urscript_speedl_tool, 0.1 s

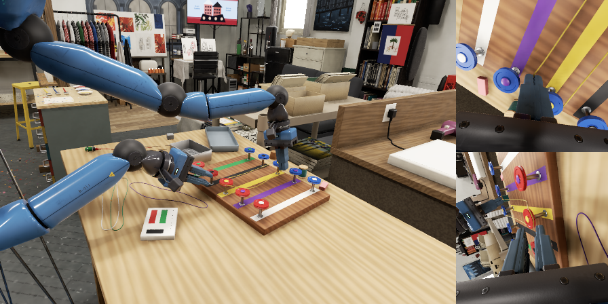R -46 385 734, 75 47 47, -38 88 -28, 14. L 200 405 878, 20 97 -11, -79 23 57, 1. Base. Camera 476, 2 38 92, 100 -4 0

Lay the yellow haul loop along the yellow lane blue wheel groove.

speedl(in_tool([0.000, 0.000, 0.000, 0.00, 0.00, 0.00]), a=5) # right
rq_move(217) # right
speedl(in_tool([0.043, 0.028, -0.004, -0.20, 0.09, -0.05]), a=5) # left
rq_move(248) # left
set_base([0.000, 0.000, 0.00])
